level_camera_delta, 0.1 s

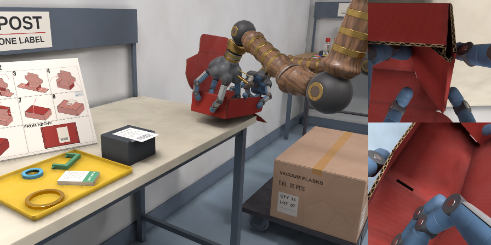R 251 361 1505, -59 53 -61, -72 -1 69, 154, tips 0 -82 180, -25 0 111, 2 92 180, 17 0 147. L 108 317 1337, -32 90 29, 0 31 -95, 85, tips 0 52 179, 49 2 177, 0 -52 179, -52 0 179. Base. Camera 1264, 0 29 96, 100 0 0

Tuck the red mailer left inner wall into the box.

R501500500500500500509t500484497i500500502m495498499r504500496 L499500499500501501501t500500500i489503496m500499500r500500500
